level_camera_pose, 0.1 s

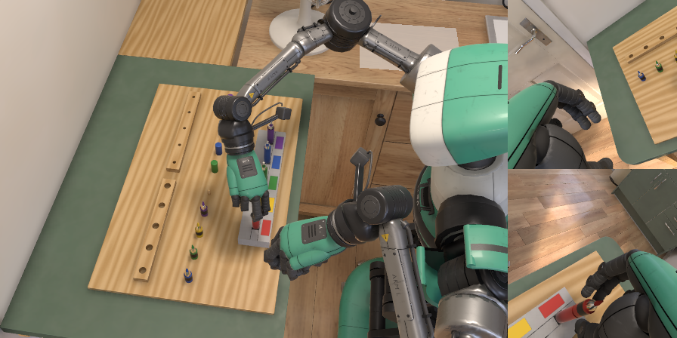R 1 1002 659, -1 100 -1, 30 -1 -95, 24, tips 15 27 124, 24 66 126, 6 67 125, -10 41 60, -22 40 55. L 74 841 443, 1 100 1, 100 -1 -1, 42, tips 15 -18 124, 23 -75 125, 6 -75 125, -10 -40 66, -21 -39 59. Base. Camera 1121, 0 80 60, 100 0 0
R500751415499600499530499405024t500500500i500500500m500500500r500500500l500500500 L519710361501600501600499499042t500500500i500500500m500500500r500500500l500500500 B500500500

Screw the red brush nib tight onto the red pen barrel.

R500750414500600499569499428025t500499500m501500500r500498504l501500504 Lt500501500
